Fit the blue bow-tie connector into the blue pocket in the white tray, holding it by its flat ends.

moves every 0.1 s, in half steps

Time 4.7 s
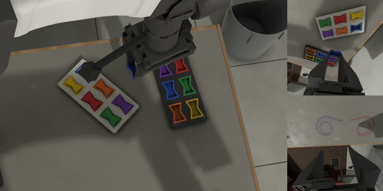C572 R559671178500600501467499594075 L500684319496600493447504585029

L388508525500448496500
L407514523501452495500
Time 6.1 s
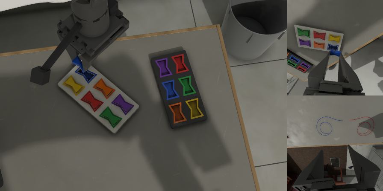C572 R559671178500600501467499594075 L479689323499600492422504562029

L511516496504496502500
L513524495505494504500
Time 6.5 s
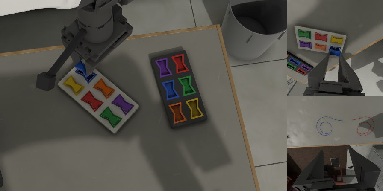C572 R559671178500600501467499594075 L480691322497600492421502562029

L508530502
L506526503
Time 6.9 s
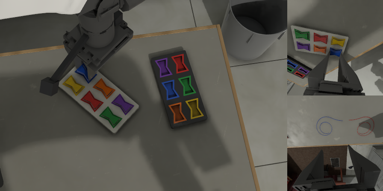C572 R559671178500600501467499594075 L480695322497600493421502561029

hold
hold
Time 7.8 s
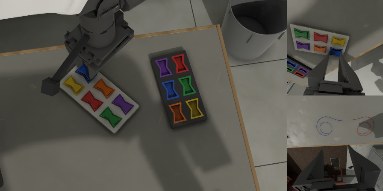C572 R559671178500600501467499594075 L481695322497600494421502561029

L497506506
L497506506503494501500
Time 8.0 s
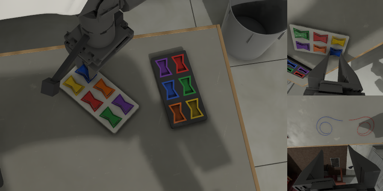C572 R559671178500600501467499594075 L480695322497600494420502560029

L499506505
hold
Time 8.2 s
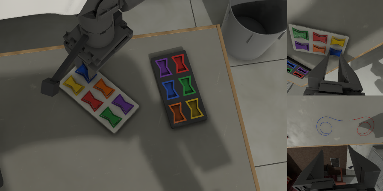C572 R559671178500600501467499594075 L480696322497600494420501560029

L500506504
hold
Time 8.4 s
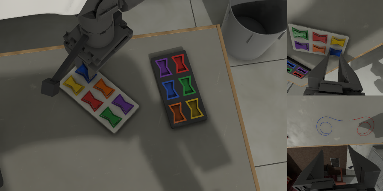C572 R559671178500600501467499594075 L480696322497600494420501559029

L500506504
L500508504502498499500
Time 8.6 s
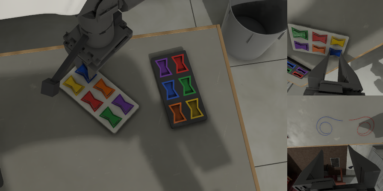C572 R559671178500600501467499594075 L480696322497600494420501559029

L502510503
L501512502
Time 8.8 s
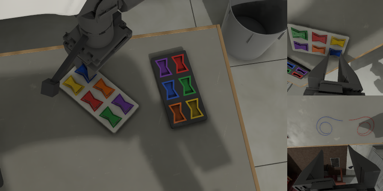C572 R559671178500600501467499594075 L480697322497600494419502559029

L501512502
hold
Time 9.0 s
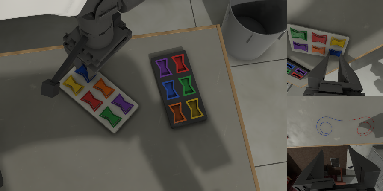C572 R559671178500600501467499594075 L480697322497600494419502559029

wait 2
L501502502
L500496500502498499510
L500496500502498499506
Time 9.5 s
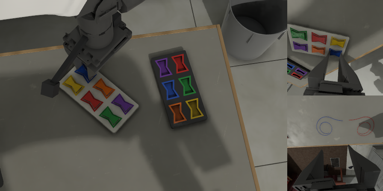C572 R559671178500600501467499594075 L480697322498600494419502559037

hold
hold
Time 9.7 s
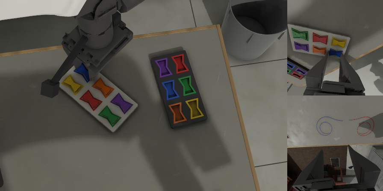C572 R559671178500600501467499594075 L480697322498600494419502559035

L500496500503500501509
L500490500
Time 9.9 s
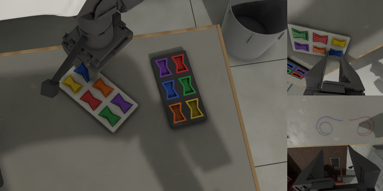C572 R559671178500600501467499594075 L480697322498600494420502559036

L498480501
L497458499
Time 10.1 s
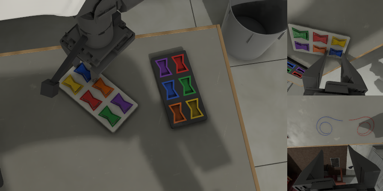C572 R559671178500600501467499594075 L480696322498600495420502560044

L495440499501498502500
L494428497
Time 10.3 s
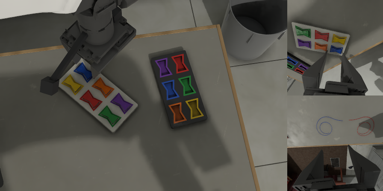C572 R559671178500600501467499594075 L481692323500600496420502560044

L487428494
L486440492
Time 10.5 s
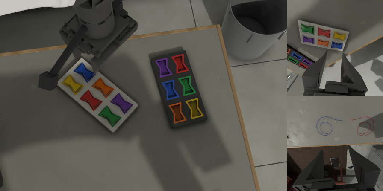C572 R559671178500600501467499594075 L482687323501600497420503560044

L483456491
hold
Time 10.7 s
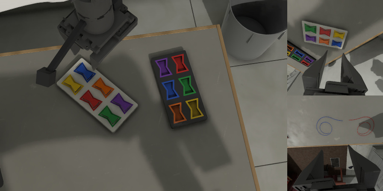C572 R559671178500600501467499594075 L481683323500600496420502560044

L487484494
hold
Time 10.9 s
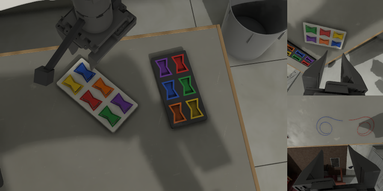C572 R559671178500600501467499594075 L481682323499600495420502559044

hold
hold
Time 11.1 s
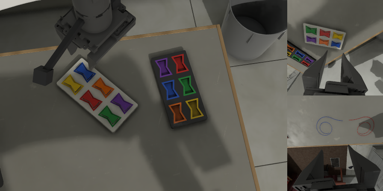C572 R559671178500600501467499594075 L480682322498600495420502559044

L497498499
hold
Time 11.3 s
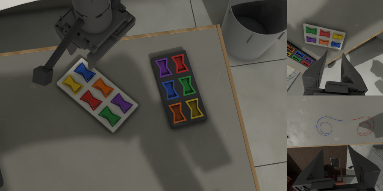C572 R559671178500600501467499594075 L480682322498600495420502559044

hold
hold
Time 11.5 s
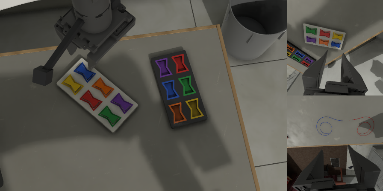C572 R559671178500600501467499594075 L480682322498600495420502560044

hold
hold
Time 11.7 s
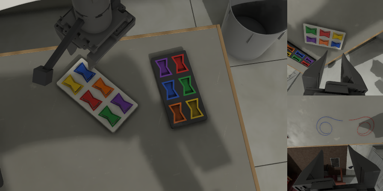C572 R559671178500600501467499594075 L480682322498600495420502560044

done
